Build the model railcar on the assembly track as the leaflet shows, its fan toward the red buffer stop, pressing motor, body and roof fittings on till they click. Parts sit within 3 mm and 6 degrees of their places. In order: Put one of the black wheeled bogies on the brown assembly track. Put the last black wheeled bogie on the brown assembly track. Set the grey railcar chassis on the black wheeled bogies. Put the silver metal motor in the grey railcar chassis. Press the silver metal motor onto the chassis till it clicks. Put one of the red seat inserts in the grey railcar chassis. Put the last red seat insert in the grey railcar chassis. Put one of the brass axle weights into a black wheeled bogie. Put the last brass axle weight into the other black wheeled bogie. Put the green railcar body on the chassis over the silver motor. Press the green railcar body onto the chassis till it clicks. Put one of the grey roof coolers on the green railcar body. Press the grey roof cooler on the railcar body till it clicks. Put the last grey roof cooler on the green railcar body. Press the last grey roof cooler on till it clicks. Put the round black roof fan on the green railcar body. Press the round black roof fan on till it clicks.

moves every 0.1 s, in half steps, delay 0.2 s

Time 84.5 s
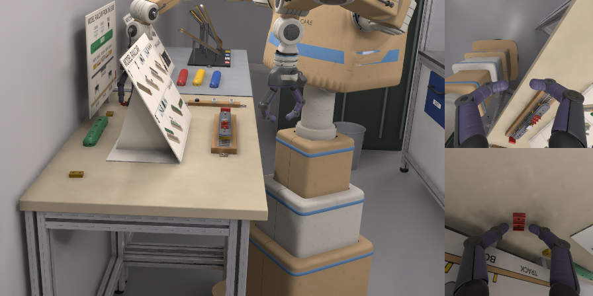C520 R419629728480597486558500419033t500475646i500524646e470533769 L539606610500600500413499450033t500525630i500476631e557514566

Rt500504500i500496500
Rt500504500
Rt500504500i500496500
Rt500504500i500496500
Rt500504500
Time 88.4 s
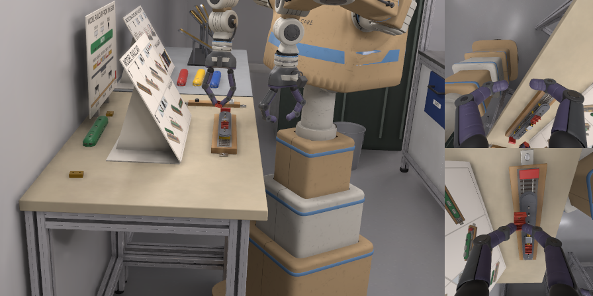C520 R499611673498598482599500490009t500488646i500513647e469518720 L539606610500600500413499450033t500525630i500476631e557514566

R508502491i500495498
R503498498t500503499
hold
Rt500504499i500494498
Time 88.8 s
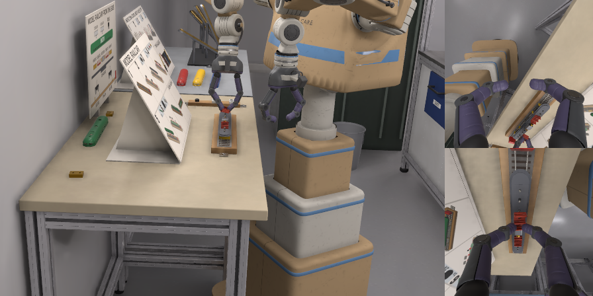C520 R504613666499597476600500497009t500488646i500513647e470520715 L539606610500600500413499450033t500525630i500476631e557514566

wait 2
R501500504
hold
R501498504
hold
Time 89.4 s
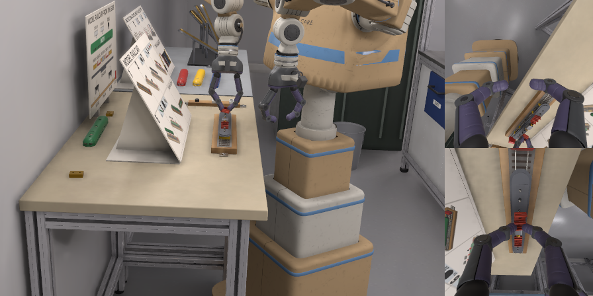C520 R504613666499597476600500497009t500488646i500513647e470521715 L539606610500600500413499450033t500525630i500476631e557514566

hold
hold
R501508502
R501518502
R501518502
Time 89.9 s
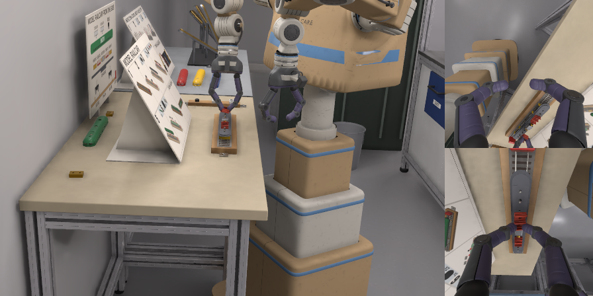C520 R503613667499597476600500497009t500488646i500513647e469521716 L539606610500600500413499450033t500525630i500476631e557514566

R501512502
R501508502
R502508503
R501508502
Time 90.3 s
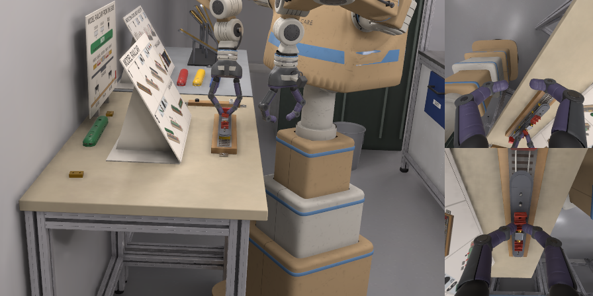C520 R503617666499597476600500497008t500488646i500513647e469524715 L539606610500600500413499450033t500525630i500476631e557514566

R501506502
hold
hold
R501502502500500500500
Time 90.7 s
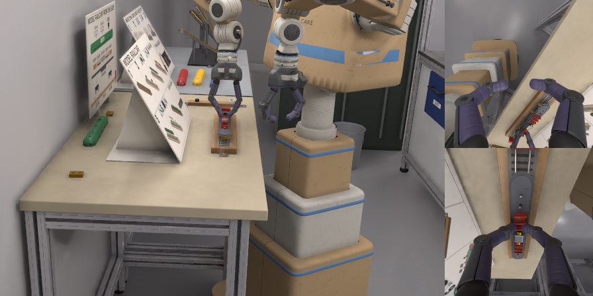C520 R503618667499597476600500497008t500488646i500513647e469525715 L539606610500600500413499450033t500525630i500476631e557514566

Rt500500499i500498499
Rt500493500i500506500
Rt500488500i500511500
Rt500488500i500513500
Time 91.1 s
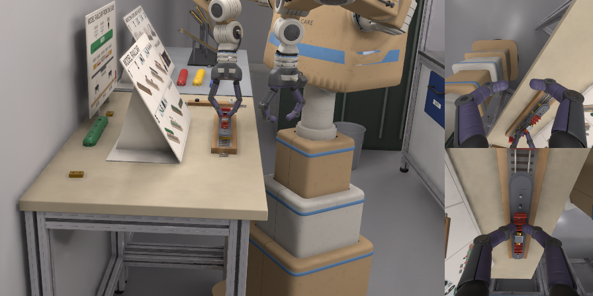C520 R503618667500597476600500497009t500487646i500513647e469525716 L539606610500600500413499450033t500525630i500476631e557514566

R501500502i500512501
Rt500497500i500506500
Ri500501500
Rt500501500
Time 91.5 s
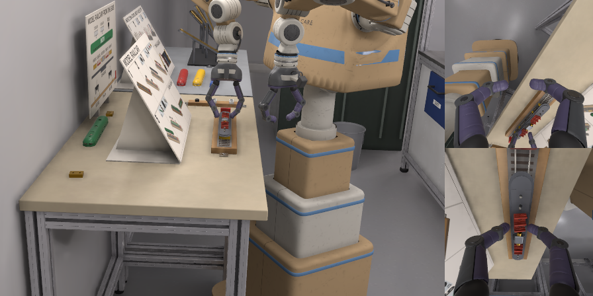C520 R503619667500597476600500497032t500475646i500524646e469526715 L539606610500600500413500450033t500525630i500476631e557514566

hold
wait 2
R501484502t500493500i500506500
R501472504
R494464515503506500500
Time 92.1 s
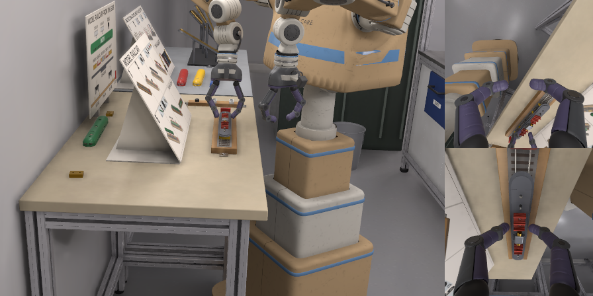C520 R503619667499597476600500497034t500475646i500525647e469526715 L539606610500600500413499450033t500525630i500476631e557514566

R486462531509516498500t500498500e500458523
R472464555516528498500e499456534
R460470578520538497500e495462552
R448476592522544495500
